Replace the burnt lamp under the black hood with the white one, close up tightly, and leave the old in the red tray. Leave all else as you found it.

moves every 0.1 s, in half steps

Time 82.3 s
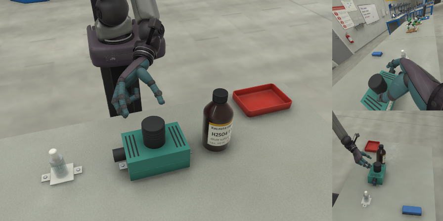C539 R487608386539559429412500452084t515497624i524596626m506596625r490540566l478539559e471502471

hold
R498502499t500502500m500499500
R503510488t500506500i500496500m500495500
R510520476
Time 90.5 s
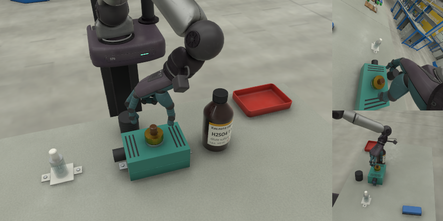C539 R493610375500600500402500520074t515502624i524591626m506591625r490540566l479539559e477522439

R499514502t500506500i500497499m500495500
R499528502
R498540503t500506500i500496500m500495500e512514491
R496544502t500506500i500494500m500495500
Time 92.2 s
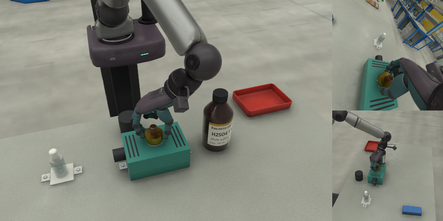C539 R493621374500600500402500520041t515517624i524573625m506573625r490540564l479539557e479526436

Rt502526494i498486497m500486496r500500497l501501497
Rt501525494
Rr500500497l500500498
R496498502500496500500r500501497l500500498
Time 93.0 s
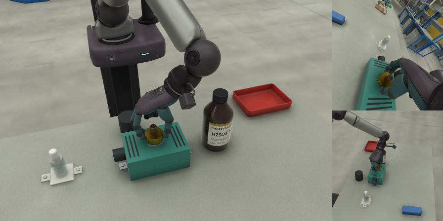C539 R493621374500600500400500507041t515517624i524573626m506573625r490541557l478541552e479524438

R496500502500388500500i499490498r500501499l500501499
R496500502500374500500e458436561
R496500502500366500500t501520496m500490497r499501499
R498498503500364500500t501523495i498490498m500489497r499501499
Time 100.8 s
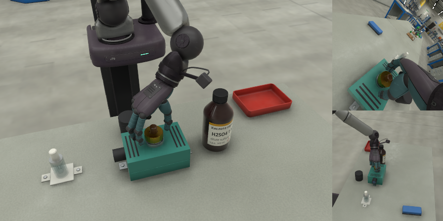C539 R493621375501600500417500444064t515506625i524586626m506585626r490540566l478539560e472514447

Rt500503500i500496500m500495500
Ri500496500m500495500
Rt500503500i500495500m500495500
Rt500503500i500495500m500494500
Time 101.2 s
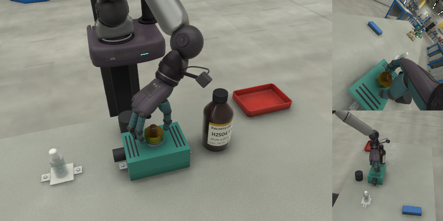C539 R493620375501600500417500444056t515509625i524581626m506580626r490540566l478539560e472514448

Rt500503500i500495500m500494500
Rt500503500i500495500m500494500
Rt500503500i500495500m500494500
Rt500504500i500495500m500494500
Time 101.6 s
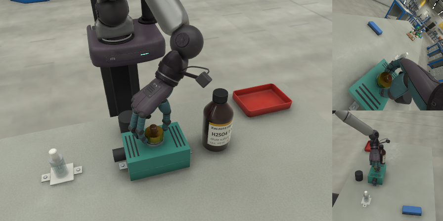C539 R493620375501600500417500444048t515512625i524576626m506574626r490540566l478539560e472514448

Rt500505500i500494500m500499500
Rt500505500i500499500m500500499
Rt500504499i500497499m500496498
Rt501514498i499492498m500490497r500500498l501500498
Rt502522495i499487497m500485496r500500497
Rt502525494i498486497m499485495l501501497
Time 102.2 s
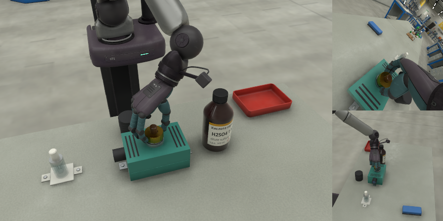C539 R493620375501600500417500444042t515516624i524574625m506572625r490540565l479539559e472514447

Rt502526494i498485497m499485495r500500497l501500497
Rr500500497
Rt501518497i499489498m500488497r500500497l500500498
R499498502500498500500t501521495i499487497m500487496r500500497l500500498
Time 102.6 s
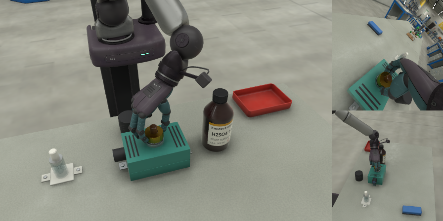C539 R493620374500600500417500444040t515517624i524573625m506571625r490540561l479539555e472514447

R499498502500488500500t501524495i498486497m500486496l500500498
R499498502500474500500t501526494m500485495r500501497l500501498
R499498502500454500500l500501498
R499496502500436500500r500501498
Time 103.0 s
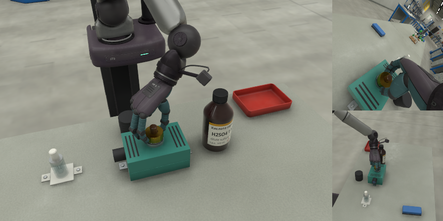C539 R493620374500600500423500436040t515517624i524573625m506571626r490541558l479540553e471512449

R499494502500420500500
R499488502500414500500i499485497r500501499l500501499
R501472503500420500500
R501456503500432500500
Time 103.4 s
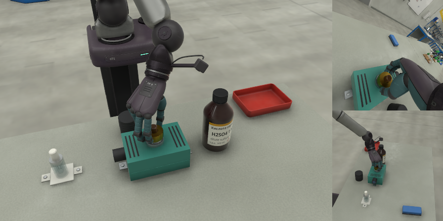C539 R493620374500600500452500412040t515517624i524573625m506571626r490541557l478541551e464508454

R500432504498454499500i498486497r499501499
R499422509498476499500t502519497i498490498m500489497l500501499
R506448541498498499500t502521496i498489497m500488496r500501499
R515490579500512500500t502524495i498488497m500487496
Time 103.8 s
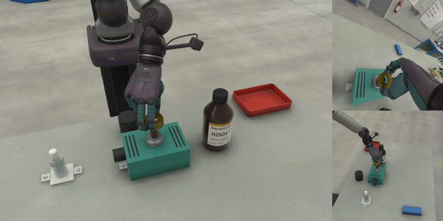C539 R494609376500600500474500403041t515516624i524572626m506571626r490542556l478542551e458503461

R522534614500522500500t502527494i498486497m500486495
R526560633500526500500
R528576639500528500500
R526584638500528500500
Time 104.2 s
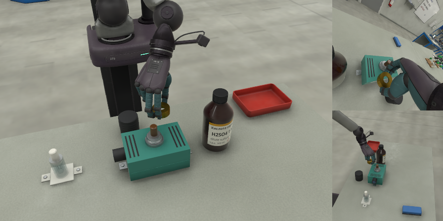C539 R497615391500600500464500407040t515516624i524572626m506571626r490543556l478542550e462502466

R521598618500524500500
R515606594500518500500e570532458
R510602560500512500500e571540449
R505588534
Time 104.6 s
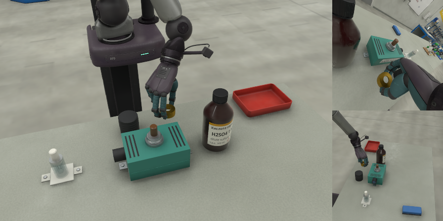C539 R501632410500600499453500412040t515516624i524572626m506571626r490543556l478542550e472506461

R500564516
R499544506
hold
hold
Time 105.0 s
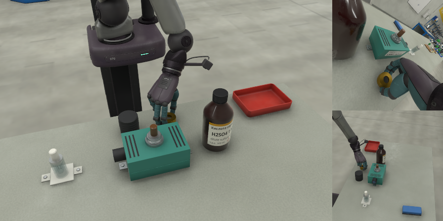C539 R501640412500600500451500413040t515516624i524572626m506571626r490543556l478542550e478510456

hold
R497500501
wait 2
Rt502521496i499490498m500490497
Rt501507499i500497499m500496499
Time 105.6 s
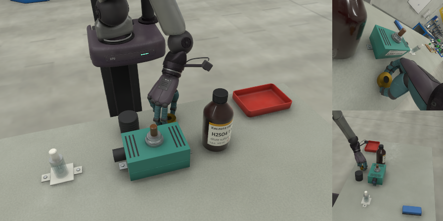C539 R501641412500600500452500413041t515516624i524572626m506571626r490543556l478542550e478511455

R499498502500498500500t500499500i500501500m500501500
Rt500497500i500503500m500503500
R499496502t500495500i500505500m500505500
R497492501t500492500i499511500m500513500r500500503l501498503
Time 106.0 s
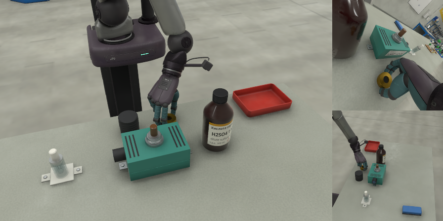C539 R502641412500600500452500412047t515513624i524575626m506574626r490543556l478542550e478511455

R497480501499502497500t500496500i499508500m500510500r500499503l501497504
R494464499498504496500t500500499m500506499r500498507l500498504
R486440489487512487500t500503500r500499504l500499503
R475420475477520477500l500501504
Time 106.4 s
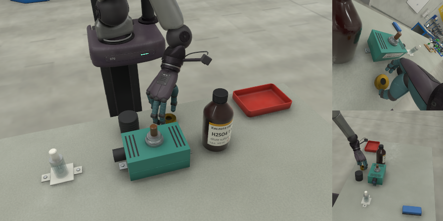C539 R501635411503600496449499414058t515510624i523583626m506583625r490541562l478539555e475508459

R464416464465528465500r500500502
R457420455458534458500l500500503
R455428451454536453500r500500502
R454434449450538451500r500500502
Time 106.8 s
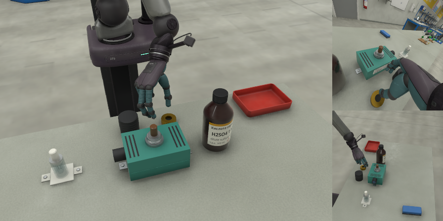C539 R496623403522594473434494425057t515511625i523583626m506583625r490541564l478540559e468502468

R454436449449538450500
R454440449449538450500r500500502l501500501
R457442451450536451500r500499501
R463446454455534454500
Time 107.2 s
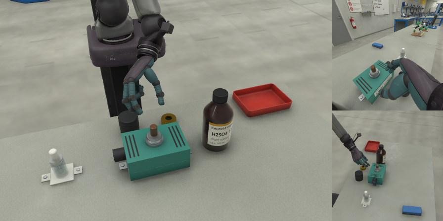C539 R490614395535578447421494439057t515511625i523583626m506583625r490541566l479540559e465501471

R469456462463528461500
R476466471471522471500
R484478483481514481500
R491488492
